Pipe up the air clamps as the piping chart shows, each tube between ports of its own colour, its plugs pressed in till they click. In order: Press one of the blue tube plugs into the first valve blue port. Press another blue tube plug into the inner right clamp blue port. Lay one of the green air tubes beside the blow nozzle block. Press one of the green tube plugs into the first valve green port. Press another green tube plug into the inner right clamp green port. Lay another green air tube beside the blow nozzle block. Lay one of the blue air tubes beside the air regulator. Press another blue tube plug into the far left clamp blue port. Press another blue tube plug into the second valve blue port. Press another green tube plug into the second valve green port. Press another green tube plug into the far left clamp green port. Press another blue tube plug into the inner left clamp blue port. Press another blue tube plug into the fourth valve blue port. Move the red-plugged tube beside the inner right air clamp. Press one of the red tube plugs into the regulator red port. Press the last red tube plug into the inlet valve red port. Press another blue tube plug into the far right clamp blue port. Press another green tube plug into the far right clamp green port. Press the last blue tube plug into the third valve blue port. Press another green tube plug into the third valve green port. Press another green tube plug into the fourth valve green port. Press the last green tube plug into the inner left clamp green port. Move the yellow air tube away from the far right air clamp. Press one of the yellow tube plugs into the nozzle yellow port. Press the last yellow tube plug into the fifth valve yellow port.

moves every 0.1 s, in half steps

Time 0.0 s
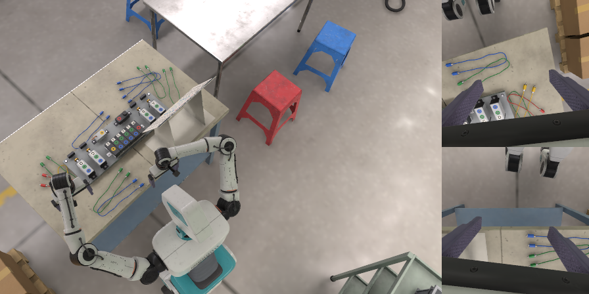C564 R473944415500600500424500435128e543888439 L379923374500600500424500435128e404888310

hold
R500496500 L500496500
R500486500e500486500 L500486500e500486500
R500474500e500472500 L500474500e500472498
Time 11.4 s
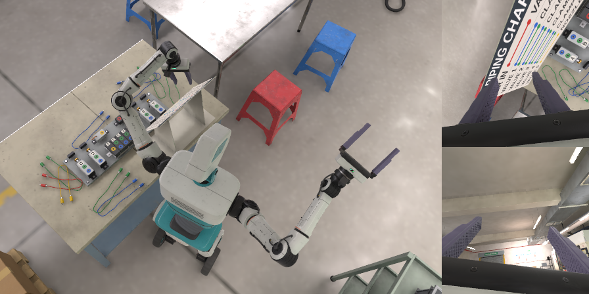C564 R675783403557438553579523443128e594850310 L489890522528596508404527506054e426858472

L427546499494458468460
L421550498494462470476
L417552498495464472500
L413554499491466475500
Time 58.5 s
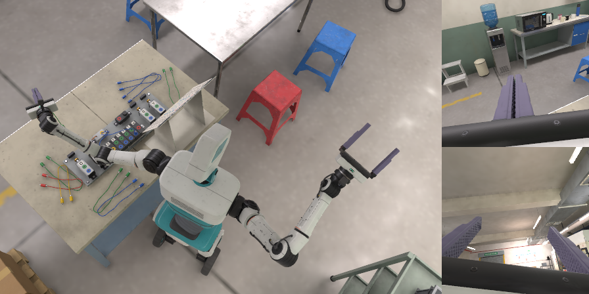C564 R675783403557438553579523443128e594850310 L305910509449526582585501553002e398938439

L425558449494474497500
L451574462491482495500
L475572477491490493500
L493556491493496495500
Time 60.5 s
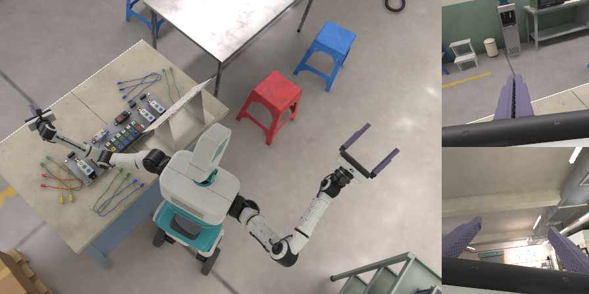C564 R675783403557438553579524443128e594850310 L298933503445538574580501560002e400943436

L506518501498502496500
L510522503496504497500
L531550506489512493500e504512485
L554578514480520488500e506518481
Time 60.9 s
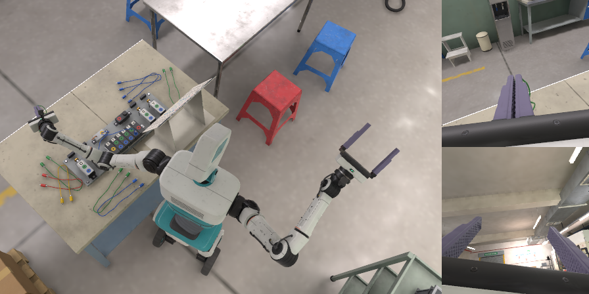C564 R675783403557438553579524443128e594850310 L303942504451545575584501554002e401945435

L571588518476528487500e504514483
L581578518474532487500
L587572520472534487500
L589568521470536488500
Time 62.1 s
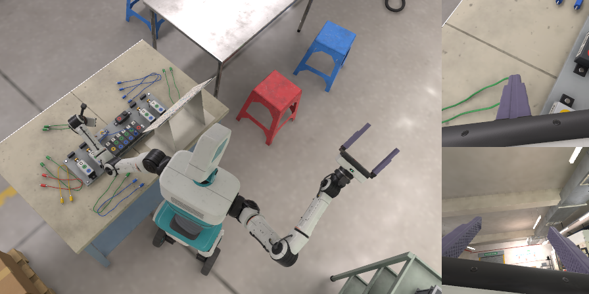C564 R675783403557438553579524443128e594850310 L361991517504586552600501491000e408955432

L564546514494508499500
L550536512498504500500
L527520507
hold
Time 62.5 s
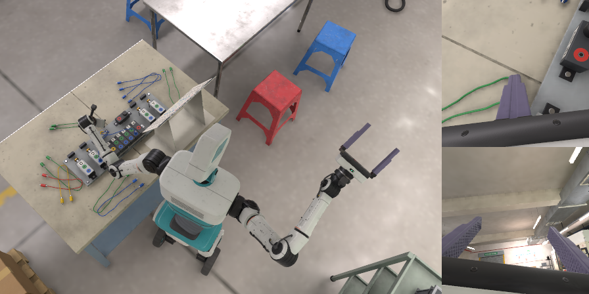C564 R675783403557438553579524443128e594850310 L370997519505587550599501489000e413960431

L502500500
hold
L500500500
L498500500500500500522
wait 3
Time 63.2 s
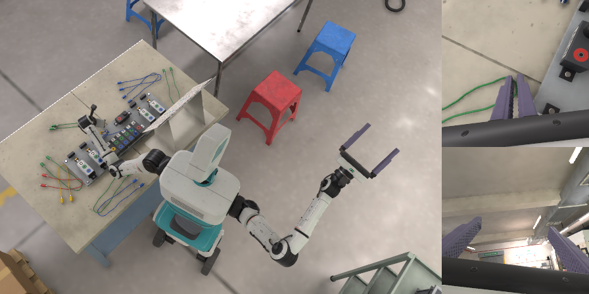C564 R675783403557438553579524443128e594850310 L370997519505587550599501489019e413960431

hold
hold
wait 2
L500494498
L501470492500504500500
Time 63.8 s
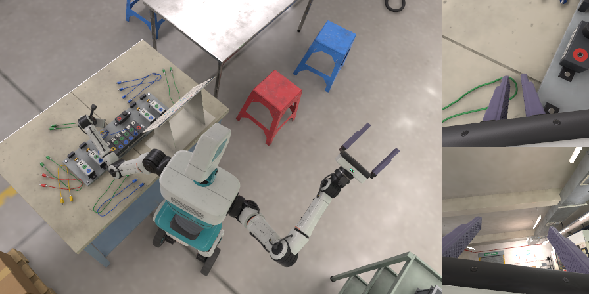C564 R675783403557438553579524443128e594850310 L370996519505587550599501488022e413960431

L503446492500512504500
L522440511503534512500
L543448539506556517500
L562458565504556518500
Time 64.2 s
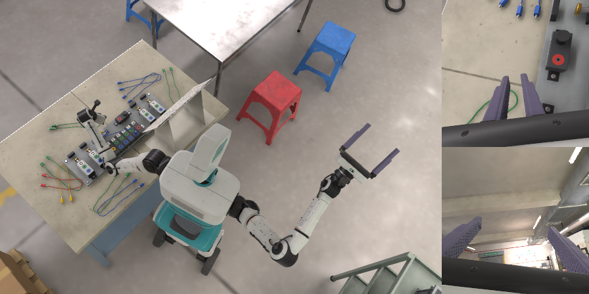C564 R675783403557438553579524443128e594850310 L376984524512586550591511460022e409956433

L574462580504548518500e483470542
L579462585506542517500
L579462583506540515500
L577458583506540517500
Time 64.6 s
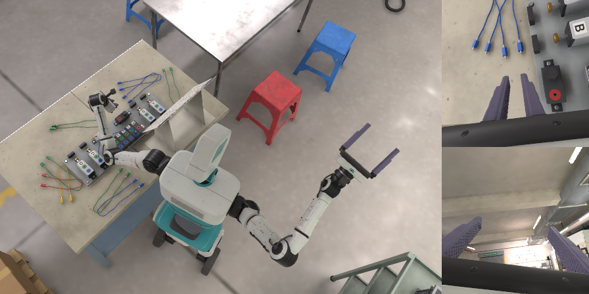C564 R675783403557438553579524443128e594850310 L393976542516586548571523434022e406949444

L574454582507540521500
L572446576509540523500
L567440570509542525500
L562436565509542527500e492432553
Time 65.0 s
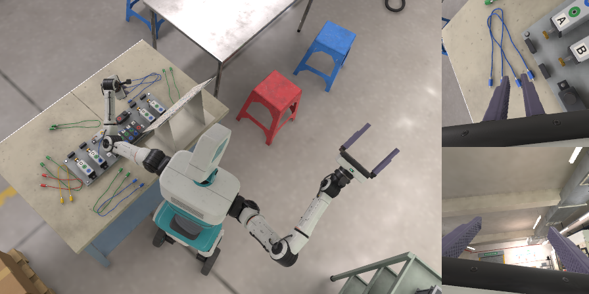C564 R675783403557438553579524443128e594850310 L409964558514587547542538417022e405938456

L558434559509542527500e492424547
L549436552510540529500e499432544
L538440548508540533500e511444543
L527446543508542535500
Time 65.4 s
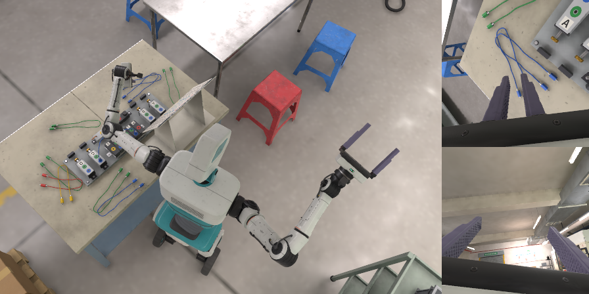C564 R675783403557438553579524443128e594850310 L418951569508587548504548412022e405923467

L519450540509544537500
L514458535509548543500
L510464529510550547500
L504480520508552549500
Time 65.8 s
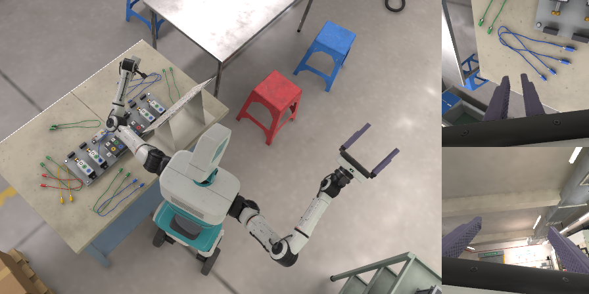C564 R675783403557438553579524443128e594850310 L421942576497585553457546423022e410918474

L501494510506548548500
L500500504504530530500
hold
hold
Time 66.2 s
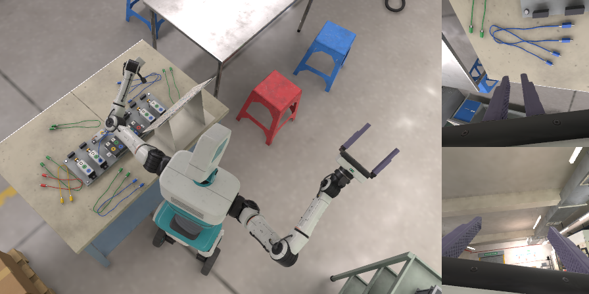C564 R675783403557438553579524443128e594850310 L421942577492583555436538434022e409917473

L500500500
hold
Le491486495
Le485472492
Le482468488
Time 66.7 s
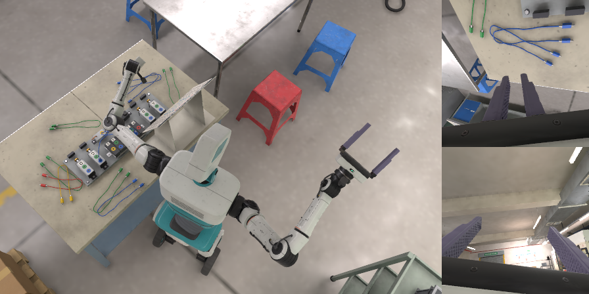C564 R675783403557438553579524443128e594850310 L421942577492583555436538433022e408914472

Le487472492
Le489476491
Le491478493
Le494480497
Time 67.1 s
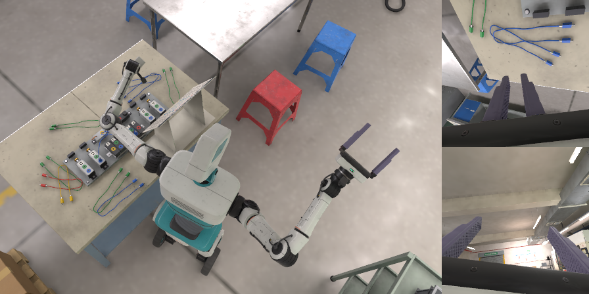C564 R675783403557438553579524443128e594850310 L421942577492583555436538433022e405909471

Le493480495
hold
Le494486497
L500502500
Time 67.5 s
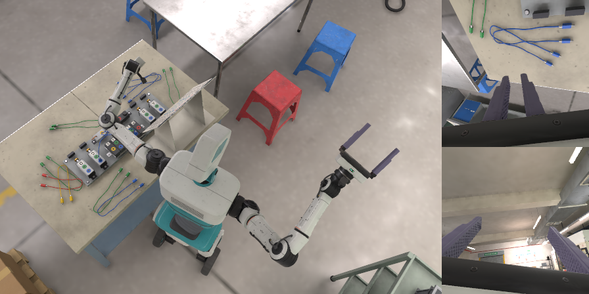C564 R675783403557438553579524443128e594850310 L421942577492583555436538434022e404905470

hold
hold
hold
L496488497494516519500
L487478490487530540500
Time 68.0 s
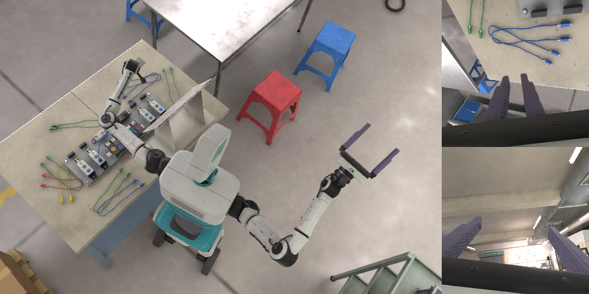C564 R675783403557438553579524443128e594850310 L420941576490583554431534436022e405905471

L467474476480538549500
L447478462476542551500
L429482450474542550500
L420486443474540548500
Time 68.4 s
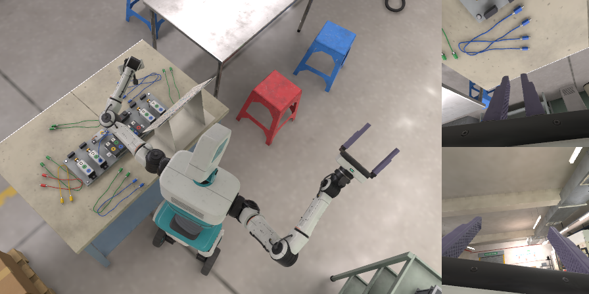C564 R675783403557438553579524443128e594850310 L410936569474585546409494459022e405903470

L414494438473538542500
L407504433472534538500
L405514431472530532500
L405520431473528527500
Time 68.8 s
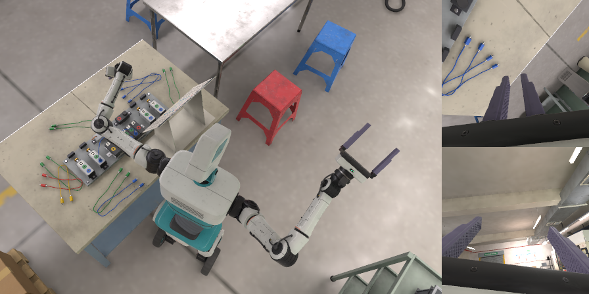C564 R675783403557438553579523443128e594850310 L390937554460584537408462488022e397900460

L405524431473526525500
L403528429475526523500e468488435
L403532429474524521500e474490435
L405534431474524519500e481480442
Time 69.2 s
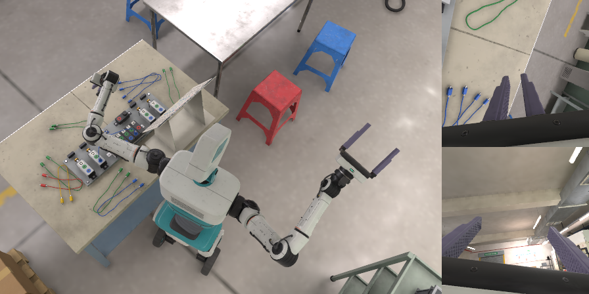C564 R675783403557438553579523443128e594850310 L369943539452582530417446515022e390897445

L407536431472524520500e485478447
L407536433470526520500
L409540435468528520500
L410544437464528522500
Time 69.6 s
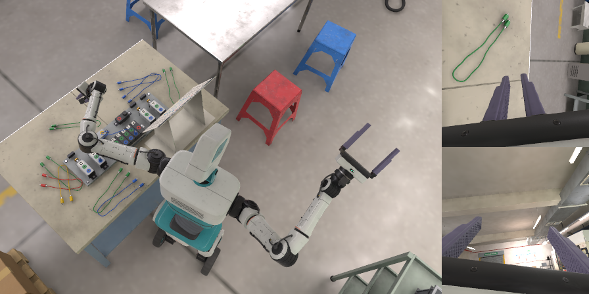C564 R675783403557438553579523443128e594850310 L348951524445580522432441543022e388892434

L416548440462530523500
L420554443459534523500
L427558447453536524500
L436560453449538524500
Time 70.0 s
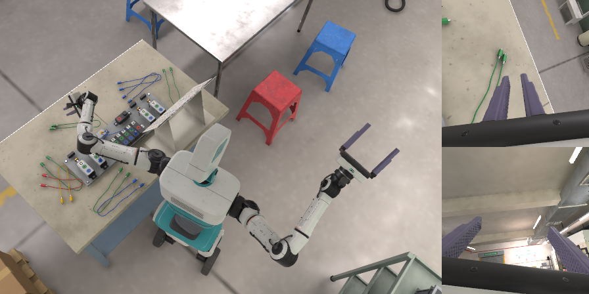C564 R675783402557438553579523443128e594850310 L330963511435575512457450575022e388889433

L447558462444542523500
L456554469442542523500e506512532
L468548482442542523500
L479544494446540521500
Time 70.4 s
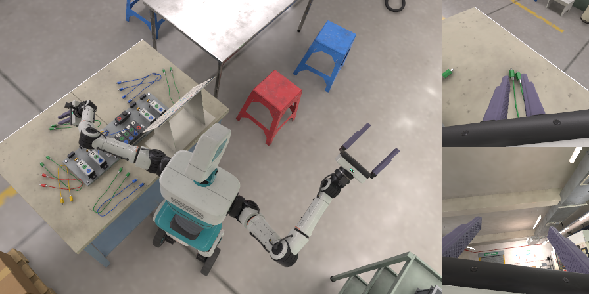C564 R675783403557438553579523443128e594850310 L320975505425566504491484598022e389891440

L486544498465524512500
L490540499487508506500
L494524499
hold
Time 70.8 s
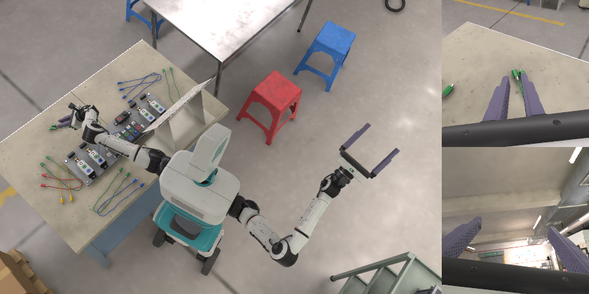C564 R675783403557438553579523443128e594850310 L318983504421561502503500600022e391895447

hold
hold
L490518501500500500504
L482536502
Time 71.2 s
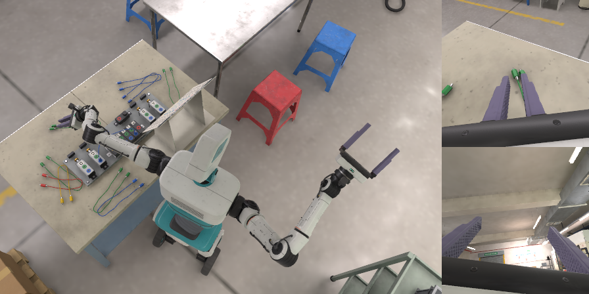C564 R675783402557438553579524443128e594850310 L317984504421561502503500600022e391896448

L480540502
L480536500
L482532498
L486528500
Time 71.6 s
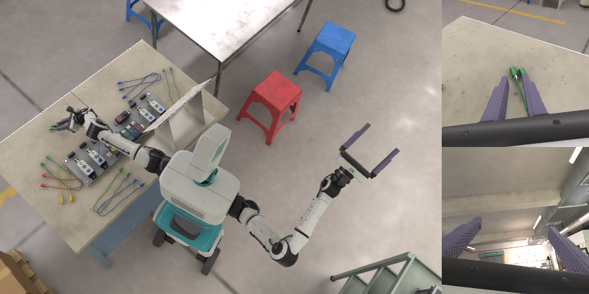C564 R675783403557438553579523443128e594850310 L313993504421561502503500600026e394902454

L492524501
L496520500
L498512500
L500508500
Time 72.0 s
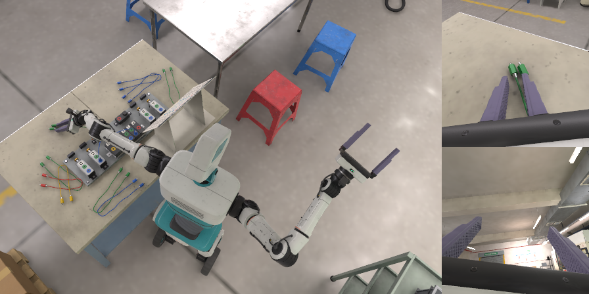C564 R675783403557438553579524443128e594850310 L311997505421561502503500600026e395905457

L501506508
L502504516
L503504522
L503504524
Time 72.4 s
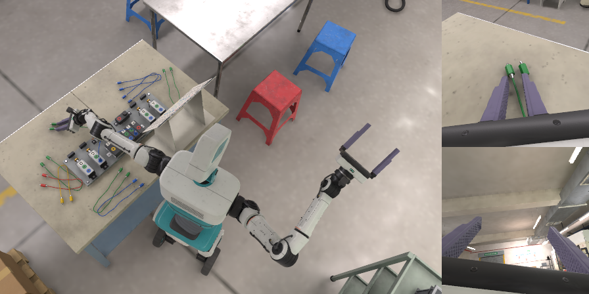C564 R675783403557438553579524443128e594850310 L311997507421561502502500600026e396907458

hold
hold
L501504494
L498504484500502498500
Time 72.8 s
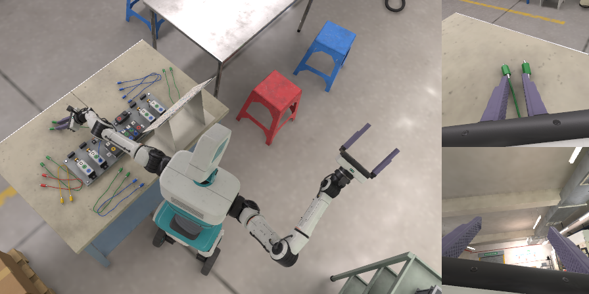C564 R675783403557438553579524443128e594850310 L311997508421561502503500600026e397907459

L480502482
L460502485
L460506489
L469506494
